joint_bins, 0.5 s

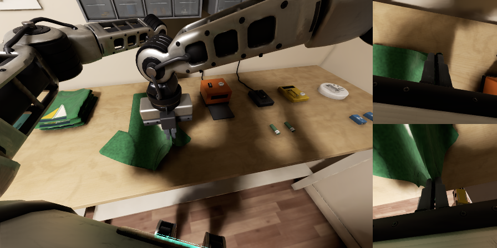R joints 114 -7 -107 94 -66 70 71, 326 106 126, 0 0 -100, 36 -93 0, 4. L joints 93 26 -97 54 -105 70 -129, 676 250 124, 42 14 -90, 32 -95 0, 4. Torso joints 438. Base. Head 12 49. Camera 116 16 428, 64 14 -76, 21 -98 0

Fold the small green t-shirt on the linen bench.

142 135 146 125 144 149 121 2 145 132 132 136 132 146 128 7 128 128 128 128 128 128
